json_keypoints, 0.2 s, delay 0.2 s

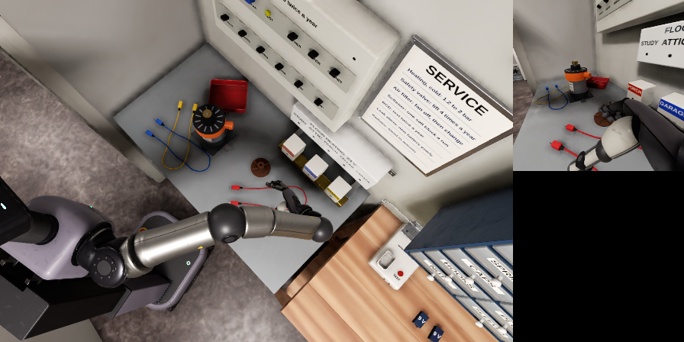R 434 -375 116, -38 67 -64, 87 49 -1, 81, tips 13 -10 103, 18 89 104, 3 90 105, -11 90 102. Base. Camera 244 -444 1154, 23 14 -96, 53 -85 1
{"arm": {"points": [479.8, -455.1, 192.8, 390.5, -399.5, 116.2, 478.2, -350.3, 115.7], "thumb": [12.5, -10.4, 103.3], "index": [17.7, 89.0, 104.3], "middle": [3.3, 89.6, 105.3], "ring": [-10.5, 89.9, 102.2]}, "base": [0.0, 0.0, 0.000]}

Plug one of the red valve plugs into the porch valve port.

{"arm": {"points": [475.1, -454.2, 195.3, 386.1, -398.6, 118.4, 473.9, -349.4, 118.2]}, "base": [9.1, -1.5, 0.004]}
